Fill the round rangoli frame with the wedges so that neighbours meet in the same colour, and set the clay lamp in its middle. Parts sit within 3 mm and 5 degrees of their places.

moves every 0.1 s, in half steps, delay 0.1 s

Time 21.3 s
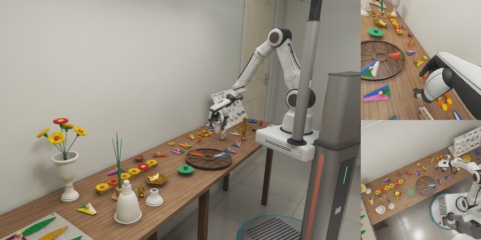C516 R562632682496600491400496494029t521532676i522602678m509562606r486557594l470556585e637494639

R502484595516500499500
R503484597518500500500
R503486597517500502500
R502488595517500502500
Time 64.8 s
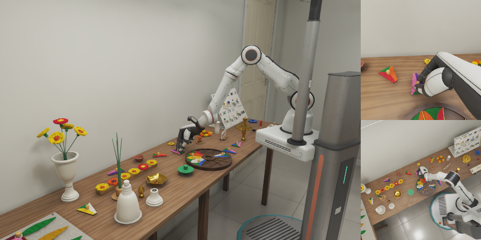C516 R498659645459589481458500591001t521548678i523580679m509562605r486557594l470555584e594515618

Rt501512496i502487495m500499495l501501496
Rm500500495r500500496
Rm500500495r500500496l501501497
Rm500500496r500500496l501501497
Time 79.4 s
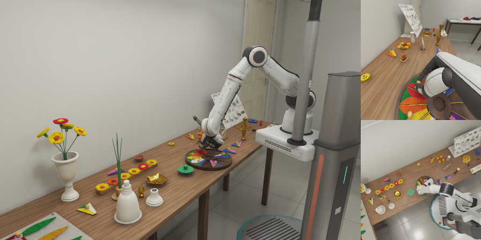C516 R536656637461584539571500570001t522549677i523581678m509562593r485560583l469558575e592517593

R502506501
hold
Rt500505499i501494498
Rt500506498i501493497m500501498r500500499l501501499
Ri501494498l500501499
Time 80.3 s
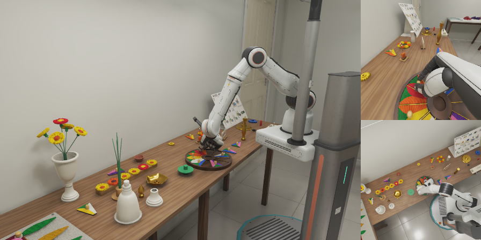C516 R536657637461584539571500570003t522548677i523582678m509562593r486560583l469558575e592517593

R503488499t500501500i499500500
R503482499t500497500i499505500m500500503r500499503l501500502
R502474501t499490500i499510500m500497506r500497505l501498506
R502470501t499485500i499515500m500497506r500497505
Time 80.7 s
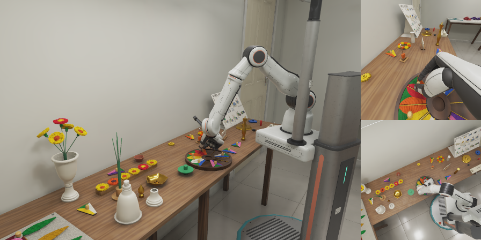C516 R536654637461584539571500571006t522546676i522586678m509562595r486559585l469557577e594514594

R502464501i499512500m500498505r500498505l501499505
R500460500m500500503r500500503
R500456500m500501503r500500503l501500503
R499452502502502501500i500501500r500500503
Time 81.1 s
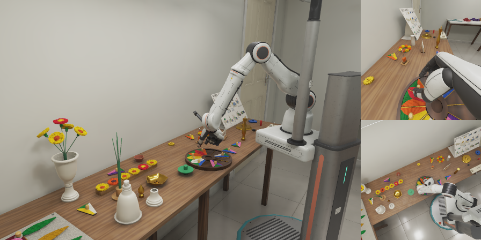C516 R536646637461584538571500571025t521533676i521600678m509560602r486557591l470556583e599509594

R499446502m500501502
R502448501m500501502
R502454501500500500500
R502468501m499501502
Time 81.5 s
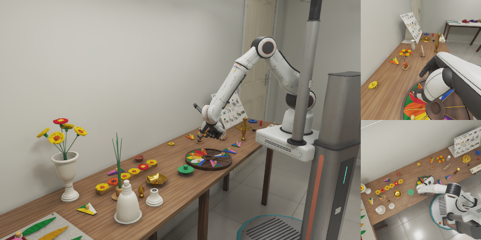C516 R536635637461584539571500570027t521532676i521601678m509561604r486557593l470556585e605503595

R502482501500500500500
Rm500501501
hold
hold
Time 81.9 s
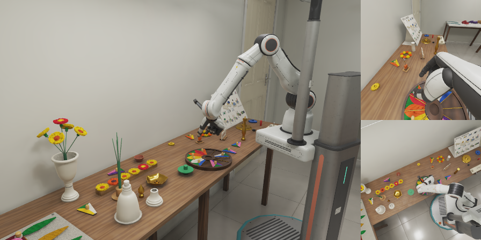C516 R536631637461584539571500570027t521532676i521601678m509562605r486557593l470556585e606502595

hold
hold
B498504500
B494511500
B490520500
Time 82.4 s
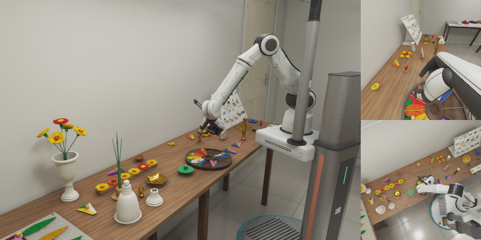C516 R535631636461584539571500570027t521532676i521601678m509562605r486557593l470556585e605502594

B487528500
B484535500
R501498498 B480542500
B477548500
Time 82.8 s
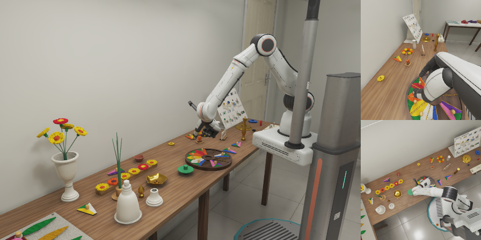C516 R525631622461584539571501570027t521532676i521601678m509562605r486557593l470556585e596502580

B475552500
B473555499
B472559499
B471561500
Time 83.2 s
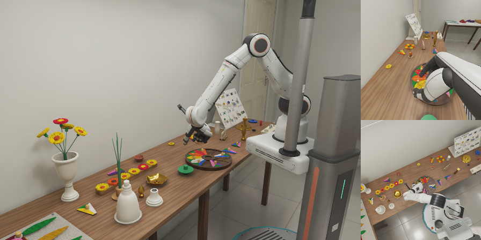C516 R510631600461584539571500570027t521532676i521601678m509562605r486557593l470556585e581502558

B470562500
B470561500
B471560500
B472558500
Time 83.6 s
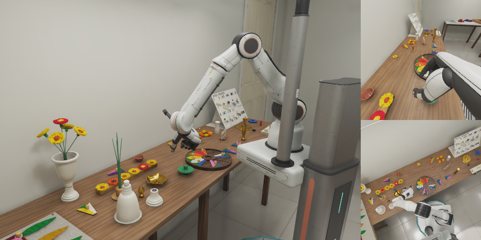C516 R494631574461584539571500570027t521532676i521601678m509562605r486557593l470556585e564502532

B475554500
B476550500
B479544500
B481539500
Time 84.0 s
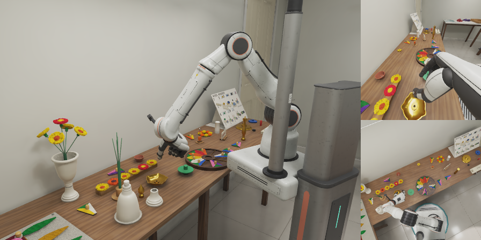C516 R480631554462584539571500570027t521532676i521601678m509562605r486557593l470556585e550502512

B485532500
B489524500
B492516500
B496508500
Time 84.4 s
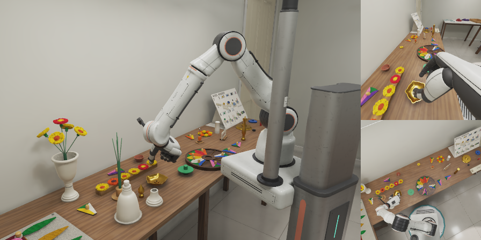C516 R473631544462584539571500570027t521532676i521601678m509562605r486557593l470556585e543502502

hold
hold
hold
hold
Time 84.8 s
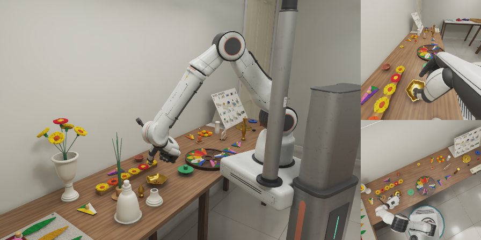C516 R473631543461584539571500570027t521532676i521601678m509562605r486557593l470556585e543502501

R499498497
R494488486500496500500
R485478468498490499500
R475466452499486497500
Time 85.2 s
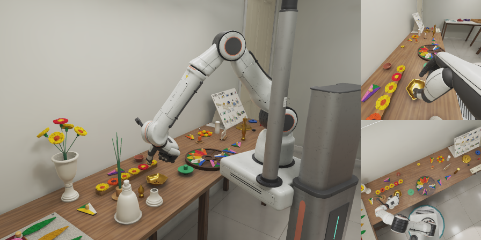C516 R471629540460584537569500573027t521532676i521601678m509562605r486557593l470556585e544501500

R469462440499484497500
R462458432497480496500
R459456426497478496500
R457460425497478496500
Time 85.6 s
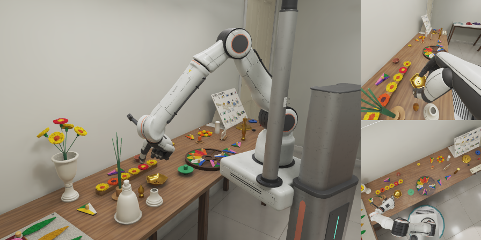C516 R462620525458586531558499582027t521532676i521601678m509562605r486557593l470556585e548500495

R453464423496476496500
R451470427496476496500
R446476424496474496500
R440488428496472494500
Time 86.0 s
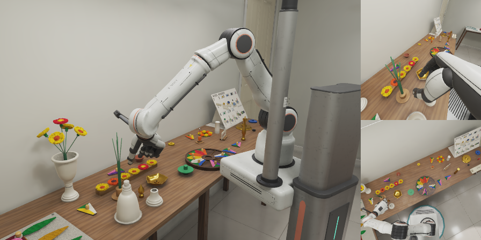C516 R451614507457588521542499591027t521532676i521601678m509562605r486557593l470556585e548501491

R433500433495472491500
R424516447496472489500
R419532465497472487500
R419546484495472487500
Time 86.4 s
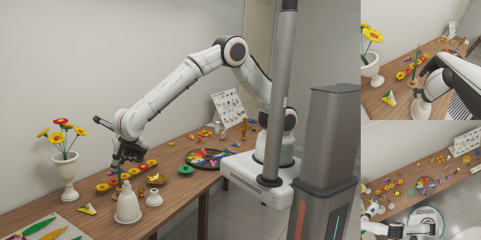C516 R435617494463592511523497597027t521532676i521601678m509562605r486557593l470556585e539509486

R420558500495472487500
R427566513495476488500
R437572520495480491500
R449572522497482492500
